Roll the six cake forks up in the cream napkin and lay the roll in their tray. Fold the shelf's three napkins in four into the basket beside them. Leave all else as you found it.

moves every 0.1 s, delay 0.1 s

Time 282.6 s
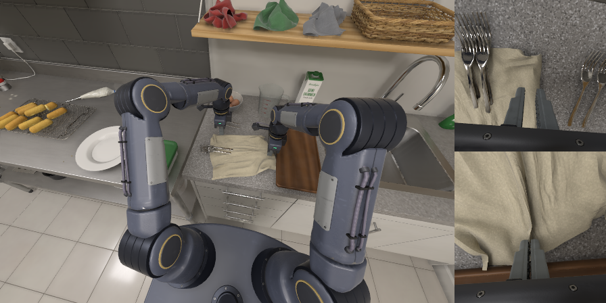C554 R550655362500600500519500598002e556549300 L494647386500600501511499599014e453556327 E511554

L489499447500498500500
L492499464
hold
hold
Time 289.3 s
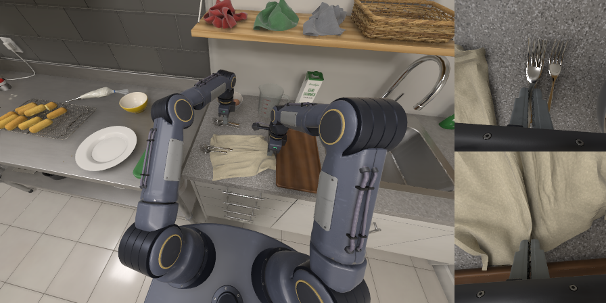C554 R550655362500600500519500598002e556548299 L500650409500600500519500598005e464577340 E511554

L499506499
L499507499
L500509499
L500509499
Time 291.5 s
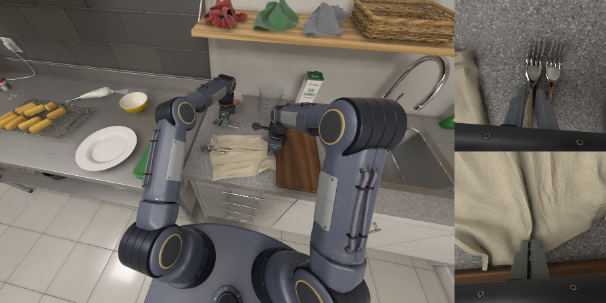C554 R550655362500600500519500598002e556548299 L500654410500600500519500598014e465579341 E511554

L500484497
L498492491500499500500
L496497481500498500500
L493500468500497500500
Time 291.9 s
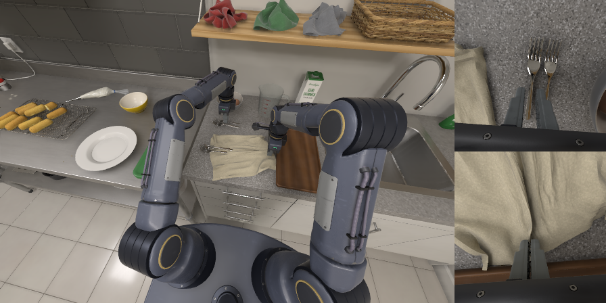C554 R550655362500600500519500598002e556548299 L500647408500600500519500598014e464575339 E511554

L490500457500497500500
L488500449500497500500
L488500447500497500500
L489501448499497500500
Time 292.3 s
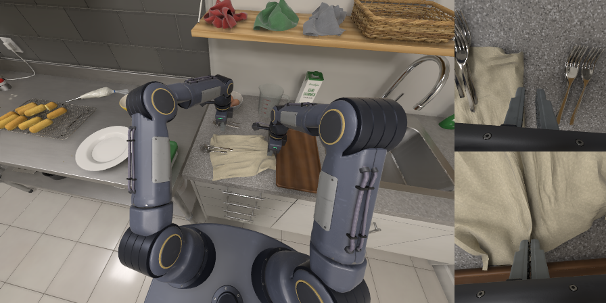C554 R550655362500600500519500598002e556548300 L496648392500600501514499599014e455561331 E511554

L490501453499497500500
L492501463
L495501474500498500500
L498503487
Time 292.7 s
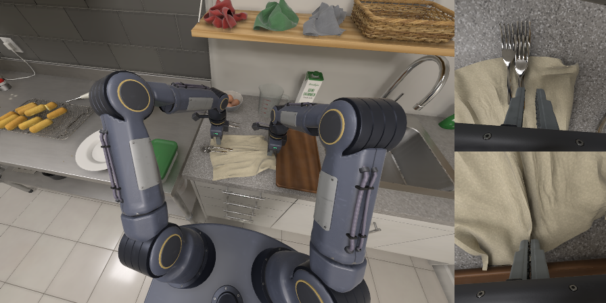C554 R550655362500600500519500598002e556549300 L491648373500600501510499599014e448550320 E511554

L499505495
L500508499
L500510499
L500512499
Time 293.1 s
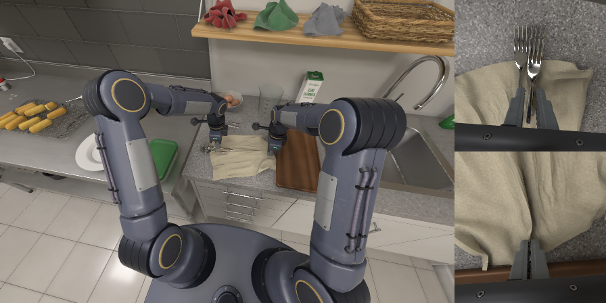C554 R550655362500600500519500598002e556549300 L491651370500600501509499600014e448549320 E511554

L500512499
L500507499
hold
hold
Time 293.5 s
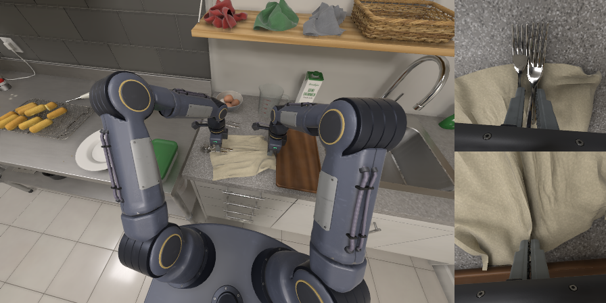C554 R550655362500600500519500598002e556549300 L491655370500600500509500600014e448551322 E511554

L500499499500500500494
hold
hold
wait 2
L500500499500500500497
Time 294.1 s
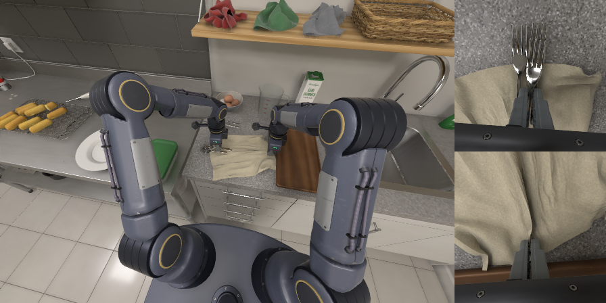C554 R550655362500600500519500598002e556548300 L491655370500600500509500600006e448551322 E511554

hold
hold
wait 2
L499499499
L497498500
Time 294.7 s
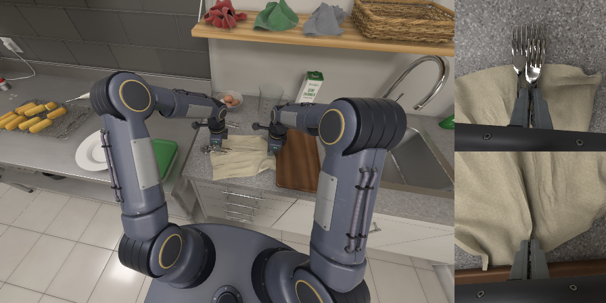C554 R550655362500600500519500598002e556549300 L491655370500600500509500600005e448551322 E511554

L495498500
L495498499
L495498499
L495498500
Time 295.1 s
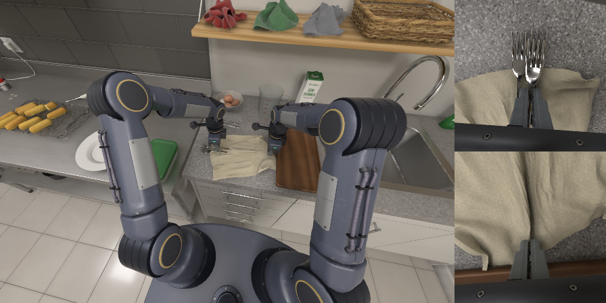C554 R550655362500600500519500598002e556549300 L489655370500600500509500600005e447551321 E511554

L495498500
L495497500
L495497499
L495498499
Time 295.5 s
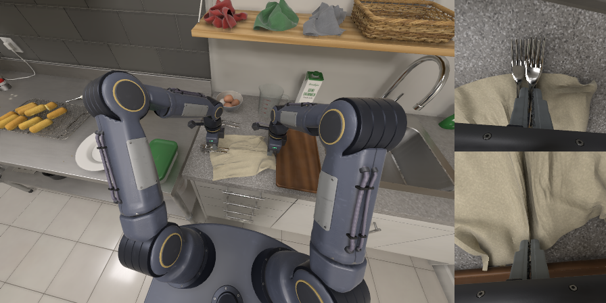C554 R550655362500600500519500598002e556548300 L487654371501600500509500600005e446550321 E511554

hold
hold
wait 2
L500493499
L500487499
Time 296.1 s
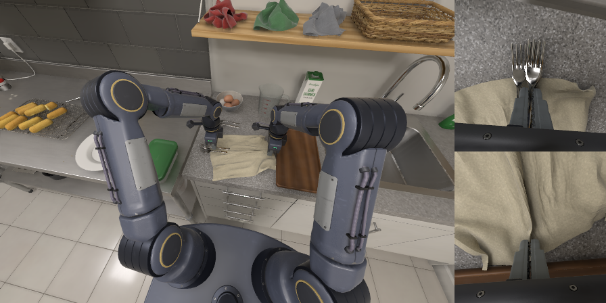C554 R550655362500600500519500598002e556549300 L486654371500600500509500600005e445550320 E511554

L501485499
L501486499
L500490499
L500493500
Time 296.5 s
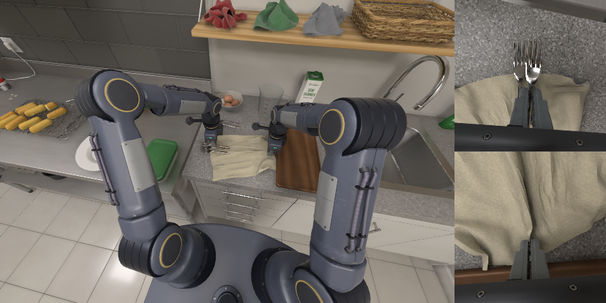C554 R550655362500600500519500598002e556549300 L486649371500600500509500600005e445548318 E511554

L502496505500501500500
L506498513500502500500
L509500524500502500500
L512501534500502500500
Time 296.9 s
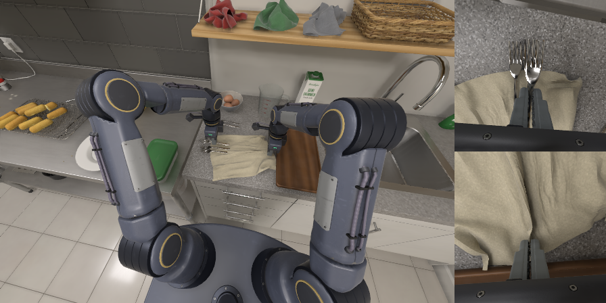C554 R550655362500600500519500598002e556549300 L487647374500600500510500599005e445549319 E511554

L515501543500502500500
L517501549501503500500
L518501550
L517501550501502501500
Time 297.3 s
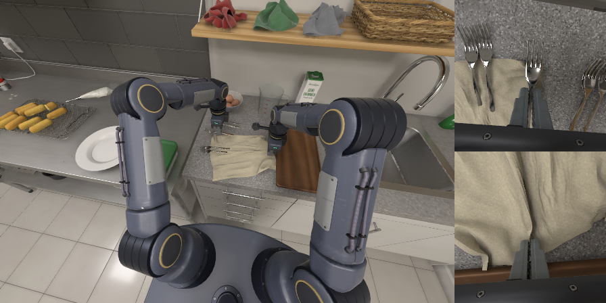C554 R550655362500600500519500598002e556548300 L493648391500600499514501599005e453560330 E511554

L515501546501502501500
L514502541501503500500
L510502529
L506502519501502500500
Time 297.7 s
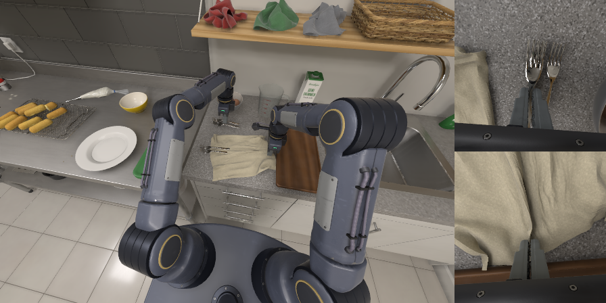C554 R550655362500600500519500598002e556548299 L499649411500600499517501598005e466579341 E511554

L502503509
L500505502
L499506499
L500507498
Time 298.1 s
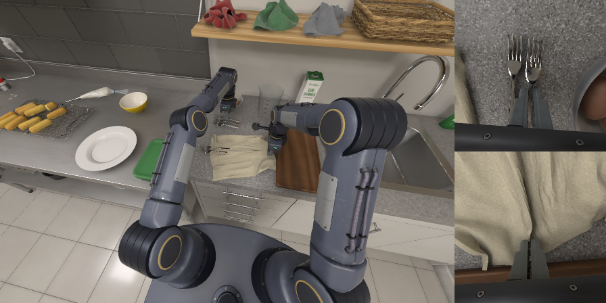C554 R550655362500600500519500598002e555548299 L501651416500600500519500598005e472588343 E511554

L500509498
L500509498
hold
L500501498
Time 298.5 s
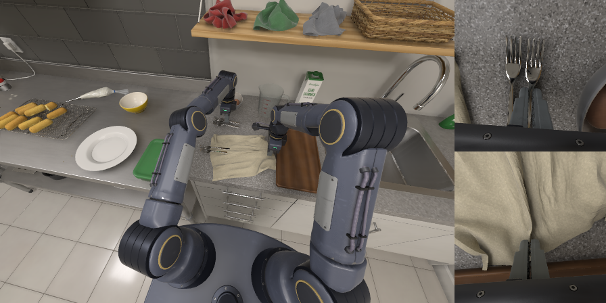C554 R550655362500600500519500598002e556548299 L501655416500600500519500598005e471589343 E511554

hold
hold
L500500498500500500510
L500500498500500500509
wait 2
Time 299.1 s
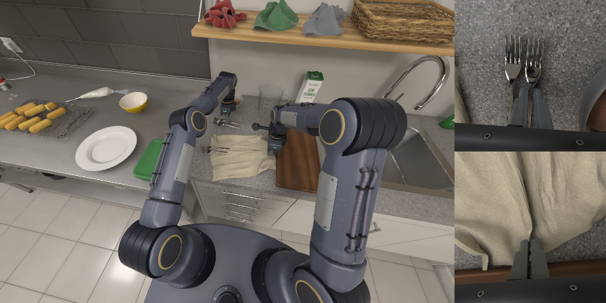C554 R550655362500600500519500598002e556548299 L501655416500600500519500598006e471589344 E511554

hold
hold
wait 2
L500488499
L500479499
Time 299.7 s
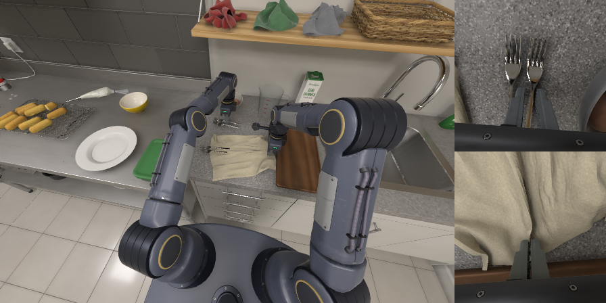C554 R550655362500600500519500598002e556548299 L501655416500600500519500598014e471589343 E511554

L500479498
L499485497
L498491494500499500500
L496496487500498500500
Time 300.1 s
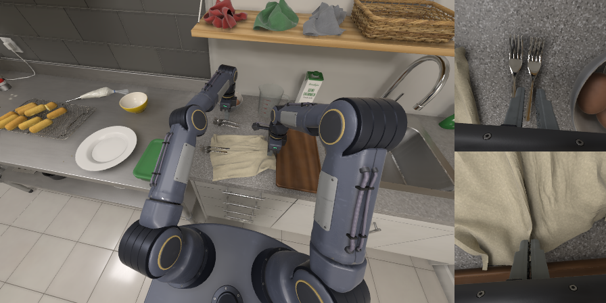C554 R550655362500600500519500598002e556548299 L501647416500600500519500598014e472587343 E511554

L493500477500497500500
L491499468500497500500
L489499460500497500500e470462483
L487500454500497500500
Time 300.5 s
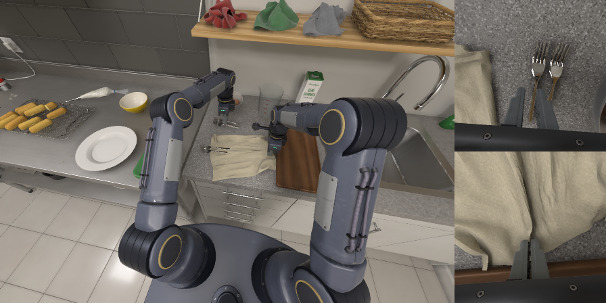C554 R550655362500600500519500598002e556548299 L498647406500600500515500599014e464574339 E511554

L486500451500497500500
L487500450499497500500
L487501450499497500500
L487501453499497500500
